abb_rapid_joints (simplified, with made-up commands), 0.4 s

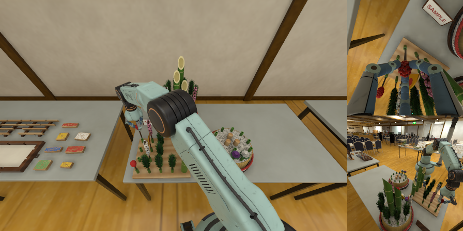R joints -30 54 57 -3 65 127, 560 333 203, -1 -1 -100, -10 -100 1, 22, tips 0 -19 146, 16 9 145, -18 10 146. Torso joints 305. Base. Camera 49 198 817, 67 -11 -73, -16 -99 0
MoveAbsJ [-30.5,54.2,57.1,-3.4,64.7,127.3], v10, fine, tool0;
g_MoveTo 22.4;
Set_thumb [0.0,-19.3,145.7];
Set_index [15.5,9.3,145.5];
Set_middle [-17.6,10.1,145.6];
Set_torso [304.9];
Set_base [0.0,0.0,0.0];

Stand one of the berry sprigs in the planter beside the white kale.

MoveAbsJ [-30.8,48.3,51.6,-3.2,76.0,127.0], v300, fine, tool0;
g_MoveTo 7.8;
Set_thumb [0.0,-11.0,142.5];
Set_index [4.6,3.2,139.8];
Set_middle [-6.3,4.4,140.2];
